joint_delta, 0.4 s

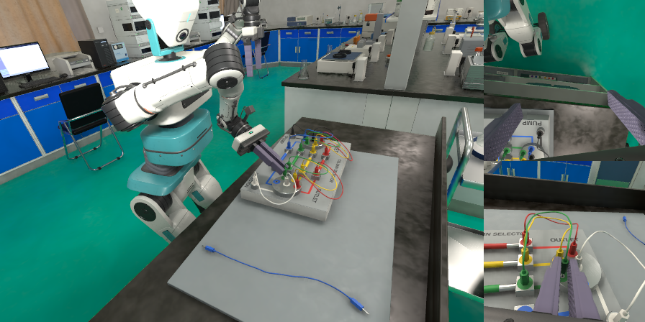R joints 112 -5 -128 123 -121 101 156, 456 -101 99, 80 -37 -47, -42 -91 0, 11. L joints 158 73 -112 123 -49 115 -124, 260 320 305, 0 0 -100, 0 100 0, 128. Torso joints 304. Base. Camera 583 -778 558, -31 79 -52, 95 31 -8

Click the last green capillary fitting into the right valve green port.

R488499491495491495505489 L499499500499500500500500 B500500500
